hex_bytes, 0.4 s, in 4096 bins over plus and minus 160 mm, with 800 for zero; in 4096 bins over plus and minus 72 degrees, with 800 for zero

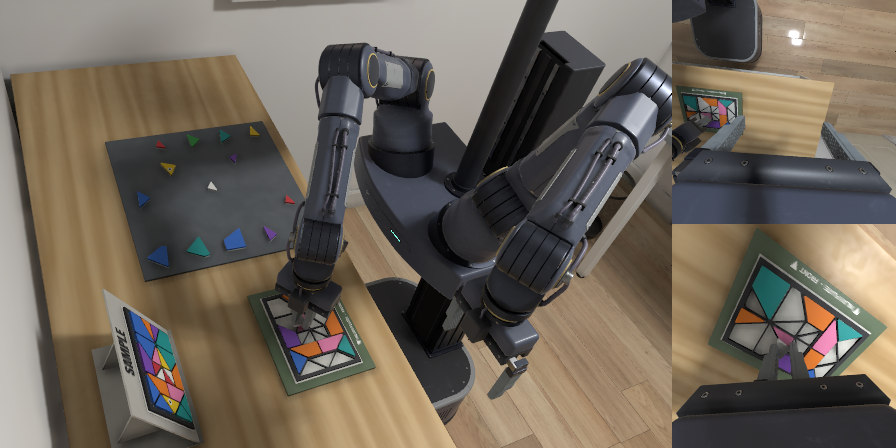R 92 958 668, 0 100 0, 88 0 -48, 15. L 323 728 472, 0 100 0, 43 0 -90, 110. Base. Camera 1000, 12 71 69, 99 -16 0

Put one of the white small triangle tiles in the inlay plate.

78194B8467F77F674BEDF800800800800800800000800800800
